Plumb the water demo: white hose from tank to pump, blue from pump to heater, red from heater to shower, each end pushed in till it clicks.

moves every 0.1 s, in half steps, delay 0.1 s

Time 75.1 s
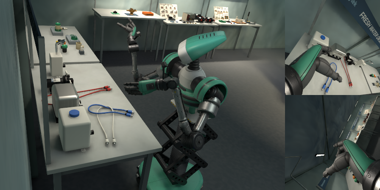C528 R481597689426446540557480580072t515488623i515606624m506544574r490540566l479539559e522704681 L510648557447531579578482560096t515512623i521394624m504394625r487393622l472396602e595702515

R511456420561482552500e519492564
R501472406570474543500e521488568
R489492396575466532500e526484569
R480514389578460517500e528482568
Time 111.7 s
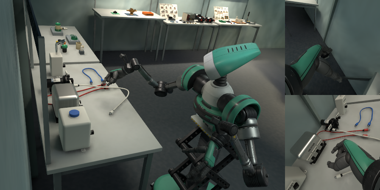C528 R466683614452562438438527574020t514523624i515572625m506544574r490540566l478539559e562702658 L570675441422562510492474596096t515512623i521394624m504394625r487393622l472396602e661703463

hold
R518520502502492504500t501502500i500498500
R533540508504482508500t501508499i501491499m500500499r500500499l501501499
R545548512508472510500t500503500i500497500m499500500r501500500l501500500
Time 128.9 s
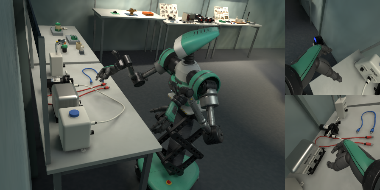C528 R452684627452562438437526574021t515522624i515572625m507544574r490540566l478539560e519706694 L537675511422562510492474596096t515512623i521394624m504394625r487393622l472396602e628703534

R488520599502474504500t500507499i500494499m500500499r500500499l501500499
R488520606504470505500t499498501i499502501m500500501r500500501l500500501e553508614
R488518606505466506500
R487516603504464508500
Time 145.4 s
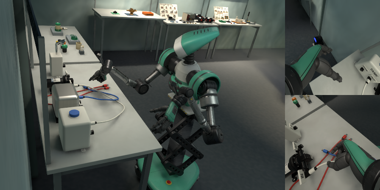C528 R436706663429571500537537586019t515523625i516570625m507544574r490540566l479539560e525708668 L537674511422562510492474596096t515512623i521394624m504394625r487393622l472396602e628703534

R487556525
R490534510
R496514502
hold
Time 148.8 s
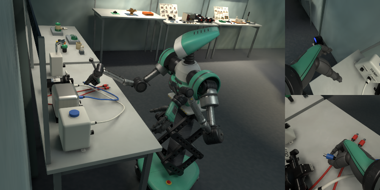C528 R424716674432573502539534585007t514531625i517562626m507544567r491540559l479540554e522705672 L537675512422562510492474596096t515512623i521394624m504394625r487393622l472396602e628703534

R500488500
Rm500501498r499501499l500501498
hold
hold
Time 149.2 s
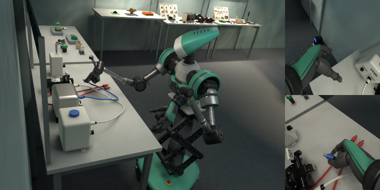C528 R424713674432573502539534585007t514531625i516562626m507545563r490541557l478541551e521704672 L537675512422562510492474596096t515512623i521394624m504394625r487393622l472396602e628703534

R496480512502494504500t503519494i503482494r500502499e494502515
R493460524503488507500t503520493i503481493
R491454535505480511500
R487462540504474515500
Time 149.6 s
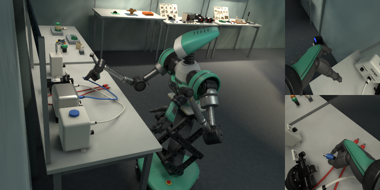C528 R423708677429571499533534588007t515532625i516562626m507545563r490543556l478542551e520705674 L537675511422562510492474596096t515512623i521394624m504394625r487393622l472396602e628703534

R487474544504468515500
R485482546504466512500
R485490546503464509500
R485496546501464506500
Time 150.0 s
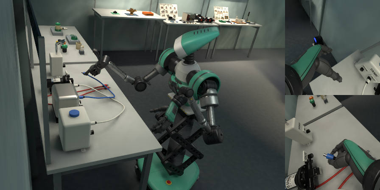C528 R419703686425563482505533594007t515532625i516562626m507545563r490543556l478542551e523711686 L537675512422562510492474596096t515512623i521394624m504394625r487393622l472396602e628703534

R485500543500464500500
R484502540501464496500
R486506539503464492500e494494547
R485512536505464489500
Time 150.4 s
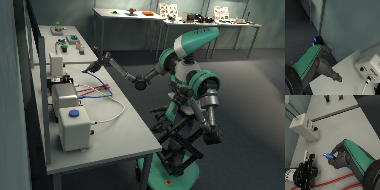C528 R417703693432565465484533593007t515532625i516562626m507545563r490543556l478542551e524712692 L537675512422562510492474596096t515512623i521394624m504394625r487393622l472396602e628703534

R479518527505466486500
R472522512505466486500
R464524499506470487500t503523492i504477491
R460524492505474489500t503527489i504473488
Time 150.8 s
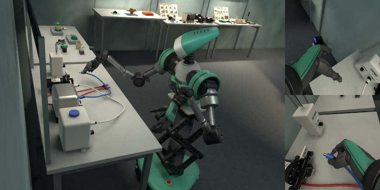C528 R412708697449572453464532588007t515532625i516562626m507545563r490543556l478542551e521708699 L537675512422562510492474596096t515512623i521394624m504394625r487393622l472396602e628703534

R460522487t503530487i503470486
R464518485501494498500t505534485i502467483
R478510490t507537482i504464480
Rt507538481i506463479
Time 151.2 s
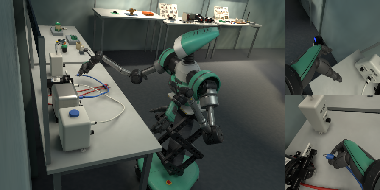C528 R405712694457575449457533584006t514532625i516561625m507545563r490543556l478542551e516702699 L537675512422562510492474596096t515512623i521394624m504394625r487393622l472396602e628703534

Rt506536483i507466482
Rt504528489i505472488m500500499r500500499
Rt502520493i503480492l500501499
Rt502519493i503481493
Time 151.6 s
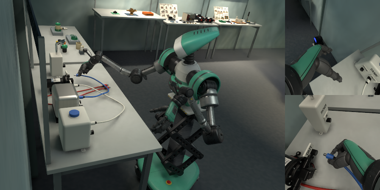C528 R404712694456575450457532585006t516532625i516561626m507545562r490543555l478542551e515701699 L537675512422562510492474596096t515512623i521394624m504394625r487393622l472396602e628703534

hold
Rl500500501
R500500500
R493500495501498498500
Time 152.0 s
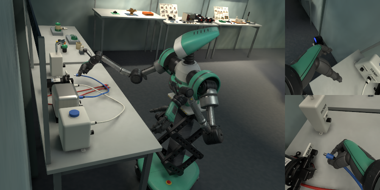C528 R404712694456575450458532585007t517532624i515562626m507545562r490543555l478543550e515701699 L537675512422562510492474596096t515512623i521394624m504394625r487393622l472396602e628703534

R484498491501494498500
R479498488502490497500t500519494m500500501r500500501
R478498490501490496500
R480498491501492496500
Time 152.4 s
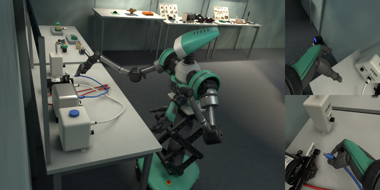C528 R401712692461576448454533582007t516531625i515561626m507545563r490543556l478542551e512697697 L537675511422562510492474596096t515512623i521394624m504394625r487393622l472396602e628703534

R481498492501496498500
R484498491
R484498491
R485498490502500501500
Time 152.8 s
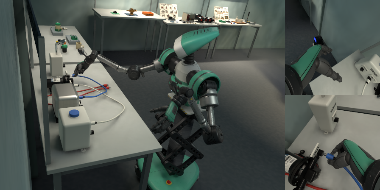C528 R397712690463577448452533582007t516531625i515561626m507545563r490543556l478542551e510693696 L537675512422562510492474596096t515512623i521394624m504394625r487393622l472396602e628703534

R488498489503500502500
R490494486507500505500
R491494482508500506500t501523492i504477491l501499500
R491494477516500509500t502527489i505473488
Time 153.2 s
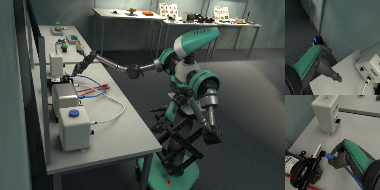C528 R395712689461578451452529583007t515532625i515562626m507545563r490543556l478542551e508691695 L537674512422562510492474596096t515512623i521394624m504394625r487393622l472396602e628703534

R491496474522498510500t503529488i506469486
R490498472529498515500t503532486i507465483
R490498472532498517500t504534484i508461479
R492498470534498518500t505535483i508460478
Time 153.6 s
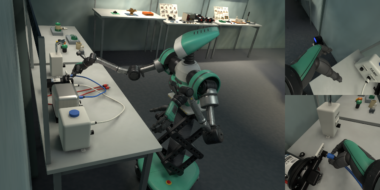C528 R394712688455583465452510587005t514534624i515564626m507545563r490543556l478542551e509693693 L537674512422562510493475596096t515512623i521394624m504394625r487393622l472396602e628703534

R490502469534496518500t506536482i508460479
R490504469534496518500t506535482
R488504472530496516500
R489500478507496505500
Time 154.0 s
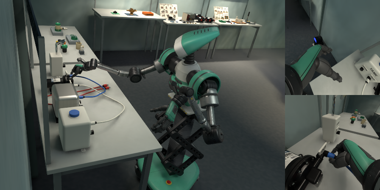C528 R393713686446583486452483586003t514539623i514567626m507545563r490543556l478542551e512697693 L537674512422562510492475596096t515512623i521394624m504394625r487393622l472396602e628703534

R487496484480496494500
R485496487466496489500
R485494487466496489500
R486496485477494491500
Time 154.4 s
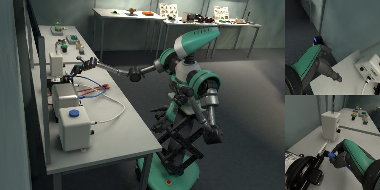C528 R393712686450583476452496588003t512539622i514568626m507545563r490543556l478542551e511695692 L538674512422562510492475596096t515512623i521394624m504394625r487393622l472396602e628703533

hold
hold
R496498492
R503500499
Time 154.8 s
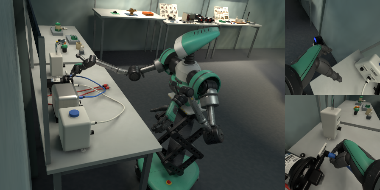C528 R393712686453583471452503587003t512539622i514568626m507545563r490543556l478542551e509693692 L538674512422562510492475596096t515512623i521394624m504394625r487393622l472396602e628703534

R503500499
R501498498
hold
hold
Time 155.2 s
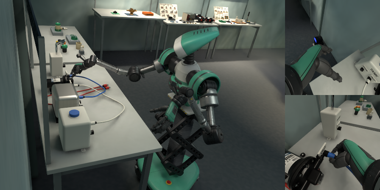C528 R393712686453583470451503587003t514538623i515567626m507545563r490543556l478542551e510695693 L537675511422562510492474596096t515512623i521394624m504394625r487393622l472396602e628703533

Rt502517493i504476492
Rt499500500i499500500
Rt500499500i500501500
Rt500499500i500502500
R501500498t500499500i500501500
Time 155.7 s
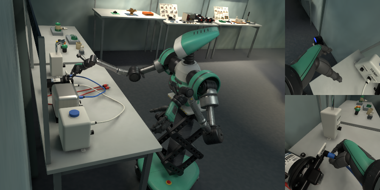C528 R393712686453583469450503587006t513536623i514570627m507545563r490543556l478542551e510695693 L537675512422562510492474596096t515512623i521394624m504394625r487393622l472396602e628703534

Rt500498500i500502500
Rt501489500i501505499m500499504r500498503l500499503
Rt501489501i501504499m500498507r500497504
Rt501491501i500500499m499498507r500500505l501498504
Ri500496500m499500506r500499503l501499504
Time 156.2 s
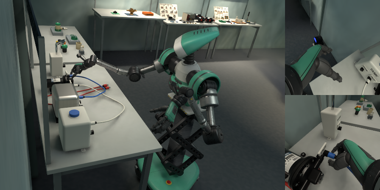C528 R394712686453583469450504586016t514528624i515574626m507544567r490541559l478541553e511695693 L537675512422562510492474596096t515512623i521394624m504394625r487393622l472396602e628703534

R509488504i500496500m500500504l500500503
R525466513m500500502r500500502l500500503e510512521
R546450517499494502500t501499500m500500502r500500502
R567448515497480505500
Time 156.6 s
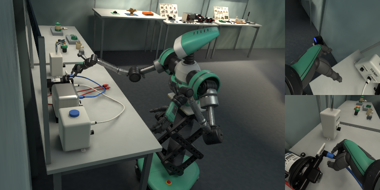C528 R396709687453583469450503587018t514524624i515571626m506543573r490540562l478540557e511696695 L537675511422562510492474596096t515512623i521394624m504394625r487393622l472396602e628703534

R575460511495468507500r500500502l500500501
R574470505495464507500r500500502
R570480500495462507500
R566486497494460508500r500500501
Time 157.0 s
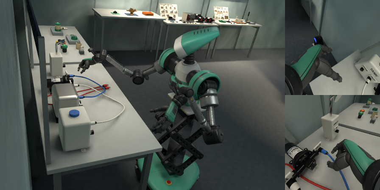C528 R410701689456580459435503576019t515523624i515571626m506543574r490541565l478539559e520706704 L537675512422562510492474596096t515512623i521394624m504394625r487393622l472396602e628703534

R561492493493460507500
R556492490494460505500
R552494485494460505500
R549496482494460505500
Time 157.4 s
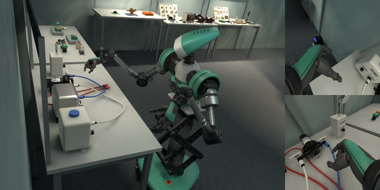C528 R423698687465576445416502555019t515523624i515571626m506543574r490541565l478540559e529712711 L537675512422562510492474596096t515512623i521394624m504394625r487393622l472396602e628703534

R545498480493460503500
R542496478493460503500
R539496476493462503500
R537498475493462503500
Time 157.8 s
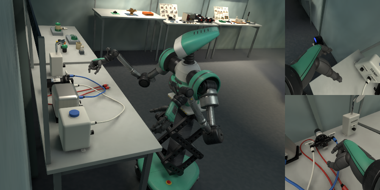C528 R433697683480572433404501529019t515523624i515571626m506543574r490541566l478540559e534715714 L537675512422562510492474596096t515512623i521394624m504394625r487393622l472396602e628703534

R537500472494460501500
R533500469494460501500
R532500468496462499500
R532500468497462501500
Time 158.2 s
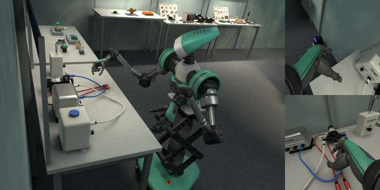C528 R442697676499569428400500501019t515523624i515571626m506543574r490541566l478540559e535715715 L537675512422562510492474596096t515512623i521394624m504394625r487393622l472396602e628703534

R532500468497460501500
R530500467497460501500
R530500467497462501500
R530500467499462502500
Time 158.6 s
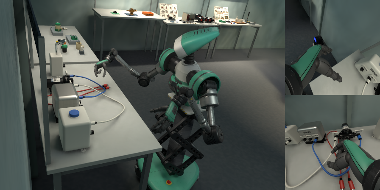C528 R449697670519567429404499473019t515523624i515571626m506543574r490541566l478540559e532713715 L537675512422562510492474596096t515512623i521394624m504394625r487393622l472396602e628703534

R532500468500460500500
R533498467500460500500
R534498465499462502500
R532498464501462503500
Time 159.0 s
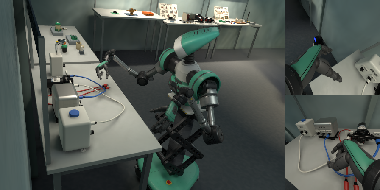C528 R458697662540567438417498444019t515523624i515571626m506543574r490541566l478540559e528710712 L537675512422562510492474596096t515512623i521394624m504394625r487393622l472396602e628703534

R533500462501460503500e480484494
R535498463502460504500e480478511
R536498462502462504500e482474519
R538500463502462504500e480476511
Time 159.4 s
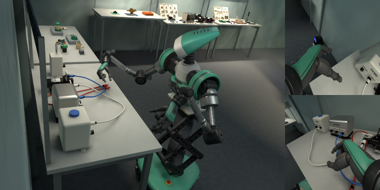C528 R464697655553569450434497425019t515523624i515571626m506543574r490541566l478540559e524708712 L537675511422562510492474596096t515512623i521394624m504394625r487393622l472396602e628703534

R539500461501462503500e481476504
R541500458501462503500e481480496
R542498456501462506500e479478495
R545498453501462506500e479476495
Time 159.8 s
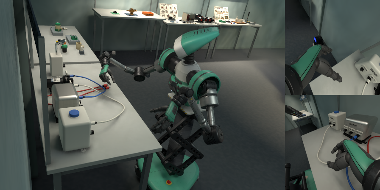C528 R473697648563571467457496410019t515523624i515571626m506543574r490541566l478540559e520703714 L537675512422562510492474596096t515512623i521394624m504394625r487393622l472396602e628703534

R548498451501462506500e481480489
R552498449499464504500e484488477
R556498447498466506500e484488477
R554498447498470506500e487492476
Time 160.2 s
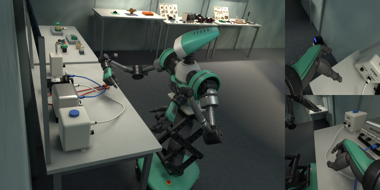C528 R483697638566573486483496401019t515523624i515571626m506543574r490541566l478540559e516699711 L537675512422562510492474596096t515512623i521394624m504394625r487393622l472396602e628703534

R542500461501478503500
hold
R505498496
hold
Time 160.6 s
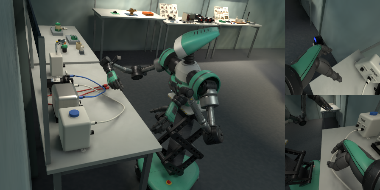C528 R492697630566575497500496400019t515523624i515571626m506543574r490541566l478540559e514698706 L537675511422562510492474596096t515512623i521394624m504394625r487393622l472396602e628703534

hold
B501497500
B503488500
B506476500
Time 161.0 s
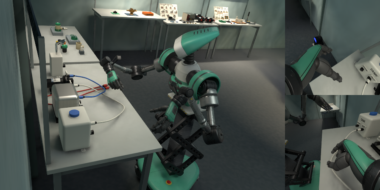C528 R491697631566575496499496400019t515523624i515571626m506543574r490541566l478540559e513698708 L537675512422562510492474596096t515512623i521394624m504394625r487393622l472396602e627703535

B509463500
B511452500
B513444500
B515439501
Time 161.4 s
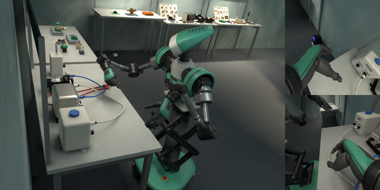C528 R483697642566575496499496400019t515523624i515571626m506543574r490541566l478540559e505698718 L528675523422562511493474596096t515512623i521394624m504394625r487393622l472396602e619703545

B515437501
B515437500
B514441500
B513447500
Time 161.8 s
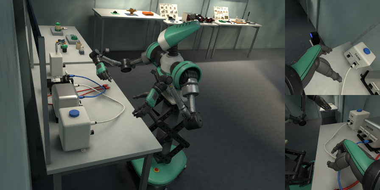C528 R466697663566575496500495400019t515523624i515571626m506543574r490541566l478540559e489698739 L512675544422562510492474596096t515512623i521394624m504394625r487393622l472396602e602703566

B511455500
R503498495 B508465500
B505478500
hold
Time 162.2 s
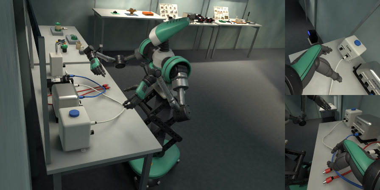C528 R453697680566575496499495400019t515523624i515571626m506543574r490541566l478540559e476698755 L499674561422562510492475596096t515512623i521394624m504394625r487393622l472396602e590703582

hold
hold
R502510489499490502500e493492495 B500499500
R498526489496478502500e487486486
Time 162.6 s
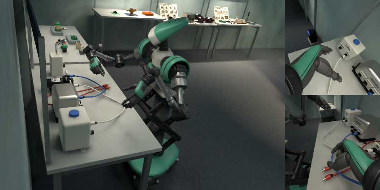C528 R453697680566575496500496400019t515523624i515571626m506543574r490541566l478540559e475698757 L499675561422562510492474596096t515512623i521394624m504394625r487393622l472396602e589703584

R496532488493470503500e484484474
R501532484492464504500e482478470
R505530482494462505500e479470471
R506530485494462505500e479468471
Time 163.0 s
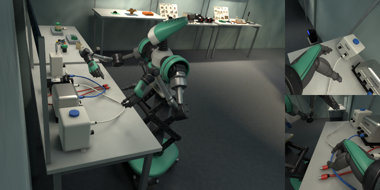C528 R452703679564576506520492402019t515523624i515571626m506543574r490541566l478540559e472694753 L498674563422562510492475596096t515512623i521394624m504394625r487393622l472396602e588703584

R504532488493464503500e481474468
R503534492492466502500e486478468
R502536497494474501500e491486477
R503532499496484502500e497494486
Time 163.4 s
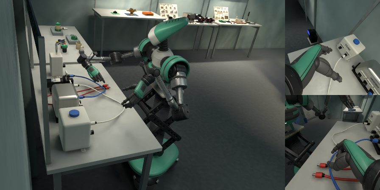C528 R453711676558579520547487413019t515523624i515571626m506543574r490541566l478540559e467688745 L498675562422562510492474596096t515512623i521394624m504394625r487393622l472396602e588703584

R503522499499492502500
R503508499
hold
hold
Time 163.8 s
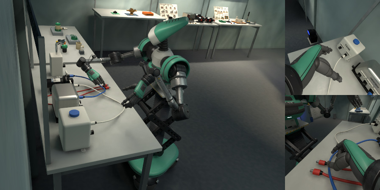C528 R453715676557579522552487416019t515523624i515571626m506543574r490541566l478540559e467688744 L498675562422562510492474596096t515512623i521394624m504394625r487393622l472396602e589703584

hold
R511514512500496500500t500501500i500497500
R521528522500492500500t500508499i501490498m500500499r500500499e505508525
R525538527502490501500t500502500i500497500m500500501r500500501e502504528
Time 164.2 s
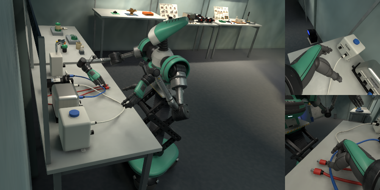C528 R455717678556579523554487417018t515524624i515569626m506543574r490541566l478540559e468688745 L498675562422562510492474596096t515512623i521394624m504394625r487393622l472396602e589703584

R520538524502490501500t500506499i500493499m500501500r499500500e504504519
R516536516t500498501i500503501m500500501r500500501e506510512
R510532510501498498500i500503500e507512507
R508526506e504510505
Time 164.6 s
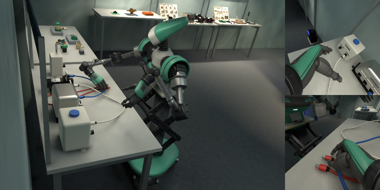C528 R459725682554579527558488420012t515528624i516565625m506543574r490540566l478540559e469690749 L498675562422562510492474596096t515512623i521394624m504394625r487393622l472396602e589703584

R505520503t500499500
hold
R503510502t496498500
hold
